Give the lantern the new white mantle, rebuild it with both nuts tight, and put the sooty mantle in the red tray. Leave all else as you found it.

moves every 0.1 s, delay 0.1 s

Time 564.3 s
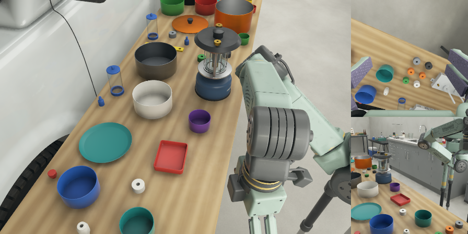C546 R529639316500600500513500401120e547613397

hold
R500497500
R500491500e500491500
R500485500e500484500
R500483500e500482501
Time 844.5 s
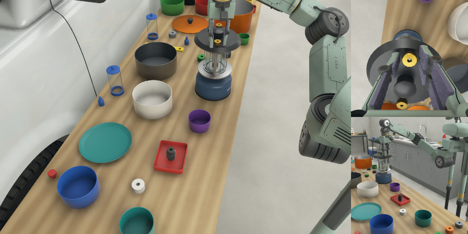C546 R533646486500600500401500490034e611621460

R500500501500440500500e500500500
R500500501500442500500
R500500500500444500500
R500500500500464500500
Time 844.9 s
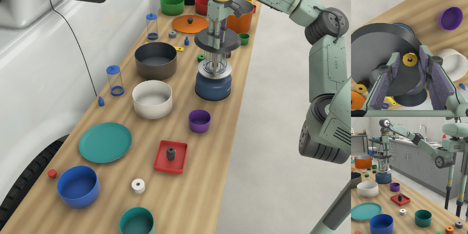C546 R533645486500600500441500419034e611621460

R500501500500485500500
R500500500
hold
R500500500500504500466
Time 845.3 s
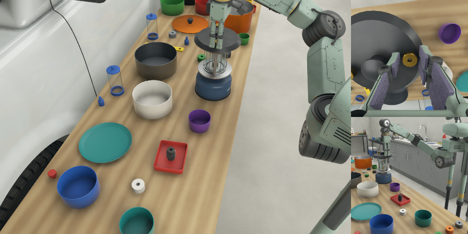C546 R533646486500600500461500408034e610624461

R500499499500523500500
R500499499500545500500e505484492
R500499500500557500500
R500499499500558500500
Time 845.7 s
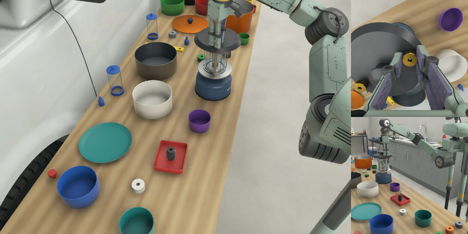C546 R533645486500600500427500432024e611621460

R500499499500558500500
R500499499500558500500
R500499499500559500500
R500499499500558500500e501491495
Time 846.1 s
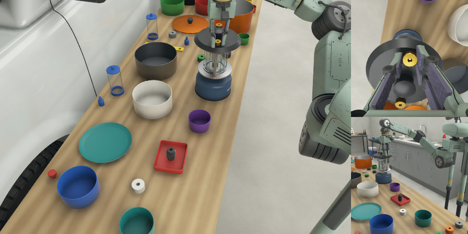C546 R533645486500600500400500507023e613614456

R500499499500558500500e500496498
R500499499500559500500e499501501
R499499499500560500500e499499499
R499499499500558500500e499500500
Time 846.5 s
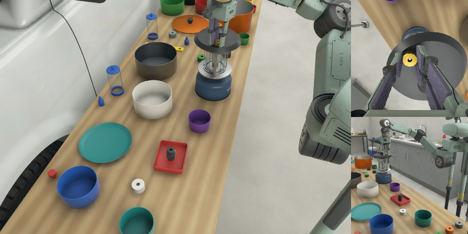C546 R533646486500600500438500578023e614612455

R500499500500558500500e499498499
R500499500500558500500e499500501
R500499500500559500500e499498499
R500499500500559500500e499500500
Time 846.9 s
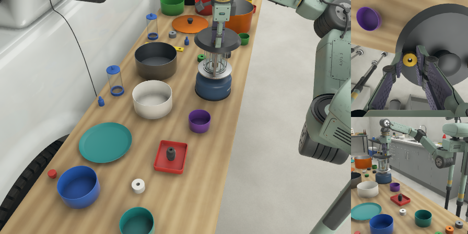C546 R533646486500600500514500599023e613612455

R500499500500559500500e499502501
R500499500500559500500e499501501
R500499500500559500500e499500501
R500499500500555500500e500499500
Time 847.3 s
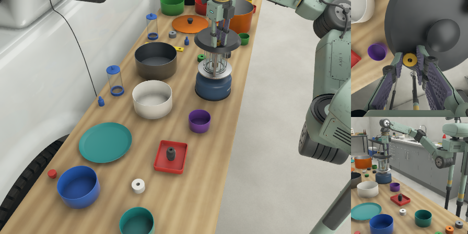C546 R533646486500600500577500564023e613612455

R500499500500537500500
R500499500500515500500
hold
hold
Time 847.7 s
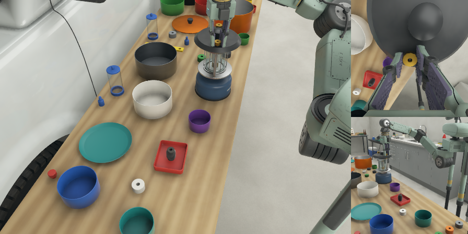C546 R533646486500600500598500518023e613611455

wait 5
R500498500500513500500
R500498500500527500500e499503502
R500498500500534500500
R500498500500532500500
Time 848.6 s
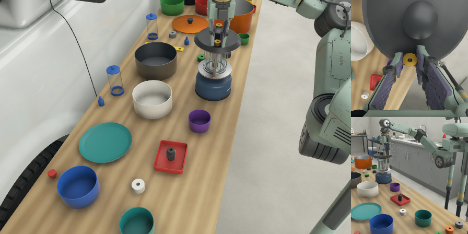C546 R533646486500600500600500500023e613611455

R500498499500521500500
R500498499
hold
R500498499500501500500
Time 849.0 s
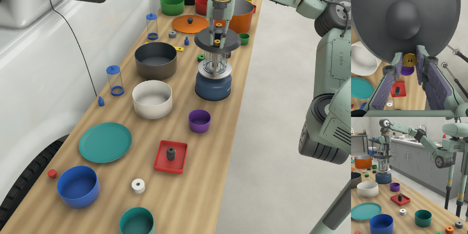C546 R533646486500600500596500471023e613610454

R500498499500503500500e500501501
R500498499500515500500e500505503
R500498499500525500500e499506504
R500498499500521500500
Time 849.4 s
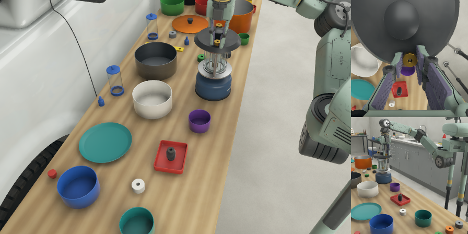C546 R533646486500600500595500469023e613611455

hold
hold
hold
R499497498500517500500
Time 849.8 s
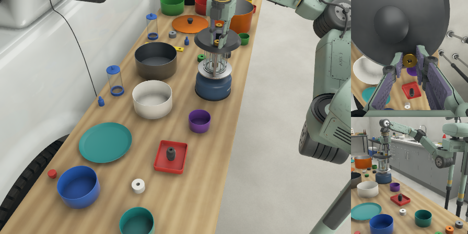C546 R533646486501600500586500448023e613612455

R499498498500531500500e499502501
R500498499500526501500
R500498499499512501500
hold
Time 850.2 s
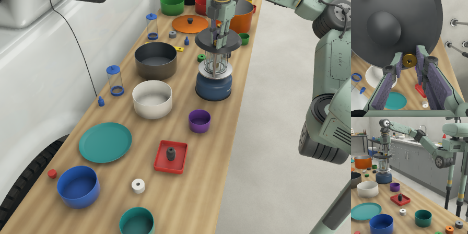C546 R533646486500600500569500427023e613612455

hold
R501498500500502500513
hold
hold
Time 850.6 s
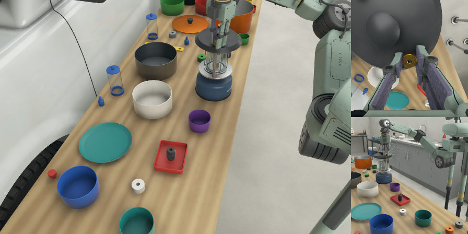C546 R533646486500600500567500426024e613612455

R500500500
hold
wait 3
R500501500
hold
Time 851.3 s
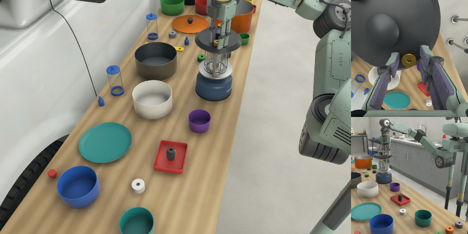C546 R533645486500600500566500425036e613612455

hold
hold
R500491500e496498500
R500481500500499500500e494496499
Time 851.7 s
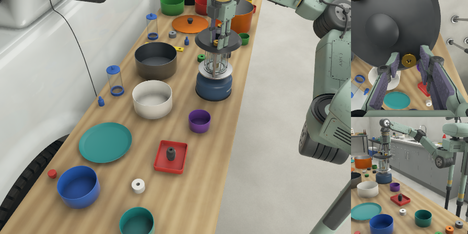C546 R533645486500600500566500425036e613612455

R500477499500495500500
R501479498500491500500
R504484495500488500500
R509489490500487500540
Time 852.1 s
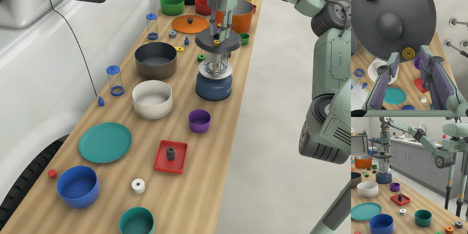C546 R533637485500600500572500431036e611610455

R515494483500485500540
R519497478500483500540
R521498476500482499540
R522499475500482499540
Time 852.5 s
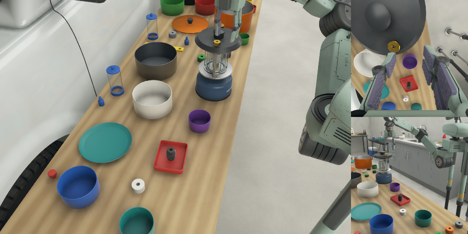C546 R540634478500600501586501449052e617610453

R522499475499482500540
R522499475499482500540
R521500477499484500540
R517500481499487499537
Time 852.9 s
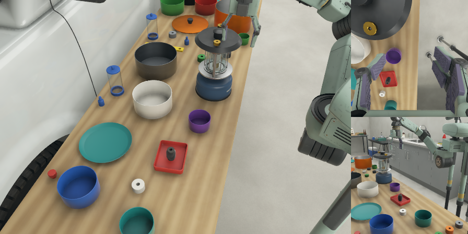C546 R549634468500600501596501472087e627613451

R513500486499490499500
R508500490499493500500
R504500495500496500500
hold
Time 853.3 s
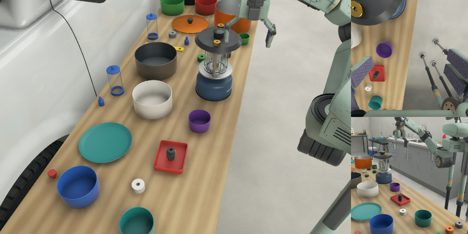C546 R553634462500600500599500485120e632615450

R500500500
hold
hold
hold
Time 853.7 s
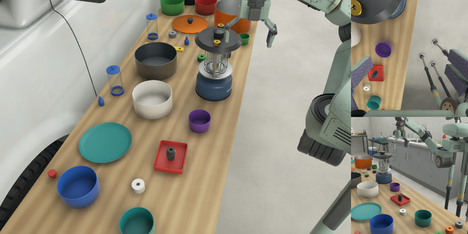C546 R554634462500600501599500485120e632615450

hold
hold
hold
hold
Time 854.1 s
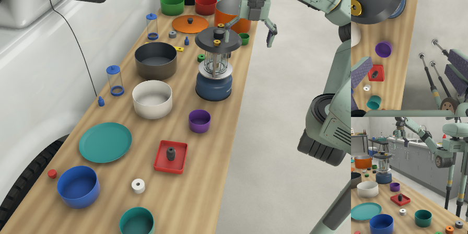C546 R554634462500600500599500485120e632615450

done
